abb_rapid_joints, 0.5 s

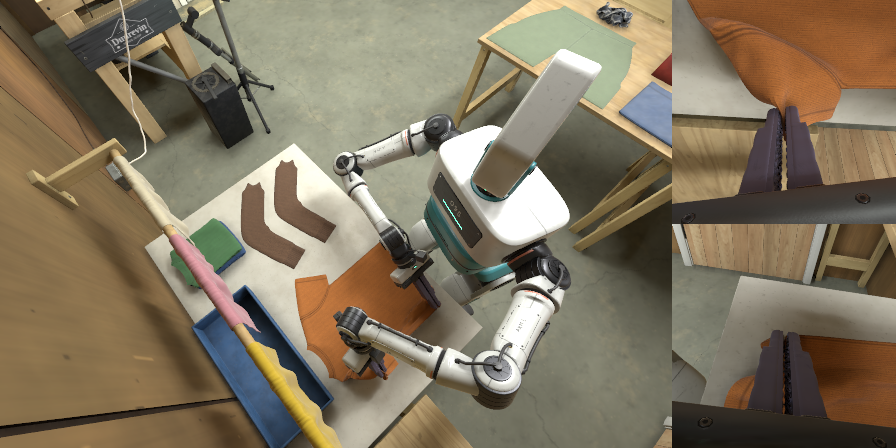R joints 60 21 -87 119 -103 42 -19, 234 165 53, -25 78 -57, 95 31 0, 3. L joints 111 28 -119 86 100 -99 -9, 481 274 112, -13 44 -89, -88 -47 -10, 5. Torso joints 283. Base. Camera 571 272 1152, -13 -40 -91, -92 39 -4
T_ROB_R: MoveAbsJ [60.4,21.4,-87.4,118.5,-102.5,42.1,-19.2], vmax, fine, tool0;
T_ROB_R: g_MoveTo 3.3;
T_ROB_L: MoveAbsJ [111.1,28.3,-118.9,86.3,100.2,-99.0,-9.5], vmax, fine, tool0;
T_ROB_L: g_MoveTo 5.4;
Set_torso [283.1];
Set_base [0.0,0.0,0.0];

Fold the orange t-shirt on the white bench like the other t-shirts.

T_ROB_R: MoveAbsJ [70.0,7.1,-89.6,114.6,-108.5,58.8,-1.3], vmax, fine, tool0;
T_ROB_R: g_MoveTo 1.0;
T_ROB_L: MoveAbsJ [111.9,43.9,-120.0,95.1,98.9,-87.9,-5.2], vmax, fine, tool0;
T_ROB_L: g_MoveTo 7.0;
